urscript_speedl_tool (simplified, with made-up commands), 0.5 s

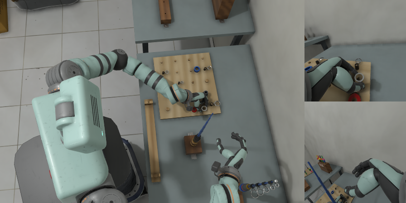R 233 894 201, -28 50 82, 95 1 32, 38, tips 13 14 104, 18 65 105, 3 65 106. L 237 1281 437, 39 82 -42, -73 0 -68, 13, tips 13 -20 105, 13 -57 106, 5 -36 62. Base. Camera 1305, 0 94 34, 100 0 0

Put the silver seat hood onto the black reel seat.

right: speedl(in_tool([0.000, 0.000, 0.000, 0.00, 0.00, 0.00]), a=5)
right: rq_move(136)
right: set_thumb([0.000, 0.000, 0.000])
right: set_index([0.000, 0.000, 0.000])
right: set_middle([0.000, 0.000, 0.000])
left: speedl(in_tool([0.000, 0.000, 0.000, 0.00, 0.00, 0.00]), a=5)
left: rq_move(255)
left: set_thumb([0.000, -0.009, -0.002])
left: set_index([0.001, 0.009, -0.001])
left: set_middle([0.000, 0.000, -0.010])
set_base([0.000, 0.000, 0.000])
